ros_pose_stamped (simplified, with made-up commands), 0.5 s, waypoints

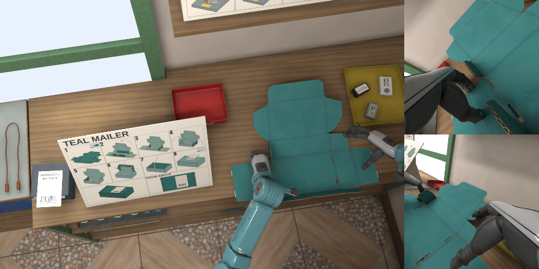R 610 -145 885, 2 48 -88, 94 29 17, 96, tips 16 -12 123, 21 106 124, 4 107 126. L 605 165 817, 1 0 -100, -100 2 -1, 54, tips 15 -12 124, 21 -81 126, 4 -81 125. Base. Camera 322 394 2196, 30 -4 -95, -16 -99 0
right_pose: {position: {x: 0.6100, y: -0.1451, z: 0.8848}, orientation: {x: -0.561, y: -0.790, z: -0.205, w: 0.135}}
right_gripper: {position: 0.0960}
right_thumb: {thumb_x: 0.0155, thumb_y: -0.0123, thumb_z: 0.1230}
right_index: {index_x: 0.0212, index_y: 0.1056, index_z: 0.1243}
right_middle: {middle_x: 0.0039, middle_y: 0.1067, middle_z: 0.1257}
left_pose: {position: {x: 0.6052, y: 0.1652, z: 0.8174}, orientation: {x: -0.700, y: 0.714, z: -0.001, w: 0.003}}
left_gripper: {position: 0.0545}
left_thumb: {thumb_x: 0.0148, thumb_y: -0.0117, thumb_z: 0.1244}
left_index: {index_x: 0.0209, index_y: -0.0810, index_z: 0.1255}
left_middle: {middle_x: 0.0040, middle_y: -0.0813, middle_z: 0.1253}
base: {forward: 0.0000, left: 0.0000, turn_left: 0.000}

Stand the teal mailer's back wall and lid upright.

right_pose: {position: {x: 0.6602, y: -0.1463, z: 0.8267}, orientation: {x: -0.658, y: -0.659, z: -0.274, w: 0.241}}
right_thumb: {thumb_x: 0.0157, thumb_y: -0.0114, thumb_z: 0.1235}
right_index: {index_x: 0.0213, index_y: 0.1050, index_z: 0.1244}
right_middle: {middle_x: 0.0043, middle_y: 0.1063, middle_z: 0.1249}
left_pose: {position: {x: 0.6040, y: 0.1658, z: 0.8052}, orientation: {x: -0.699, y: 0.715, z: 0.001, w: -0.003}}
left_gripper: {position: 0.0546}
left_thumb: {thumb_x: 0.0158, thumb_y: -0.0137, thumb_z: 0.1247}
left_index: {index_x: 0.0219, index_y: -0.0838, index_z: 0.1256}
left_middle: {middle_x: 0.0041, middle_y: -0.0818, middle_z: 0.1251}
base: {forward: -0.0003, left: -0.0004, turn_left: 0.000}
